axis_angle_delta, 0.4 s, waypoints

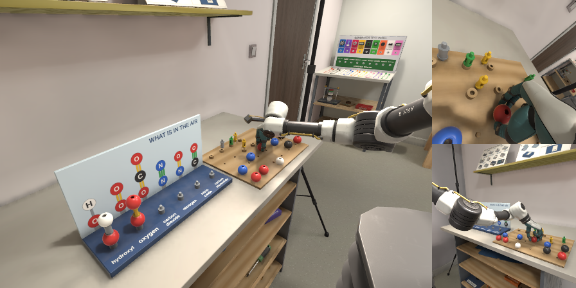R 383 -690 33, 0 1 -100, 38 -92 0, 29, tips 15 26 124, 24 70 125, 5 70 125, -10 40 63, -21 39 57. Base. Camera 280 228 520, 29 -84 -46, -95 -32 -2

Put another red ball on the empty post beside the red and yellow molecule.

position: 1.5 2.5 3.3; rotation: -0.73 0.68 0.05 0.1; gripper: 1.4; thumb: 0.3 2.8 -1.0; index: -0.2 -1.8 -0.5; middle: 0.0 -1.6 -0.5; ring: 0.0 0.0 -0.4; little: 0.0 0.1 -0.4
base: 0.0 -0.1 0.0
